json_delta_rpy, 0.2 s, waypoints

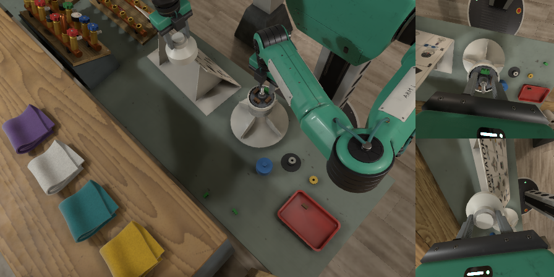R 446 -312 362, -1 1 -100, -100 8 1, 51. L 329 -50 244, -1 1 -100, -3 100 1, 33. Camera 757 266 1076, -19 -35 -92, -72 68 -11

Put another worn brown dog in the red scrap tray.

{"right": {"position": {"x": 0.2, "y": 0.2, "z": 0.2}, "rotation": {"roll": -0.1, "pitch": 0.0, "yaw": 0.1}, "grip": 0.38}, "left": {"position": {"x": 27.4, "y": 1.8, "z": 6.9}, "rotation": {"roll": 0.0, "pitch": -0.3, "yaw": 0.3}, "grip": 0.32}}
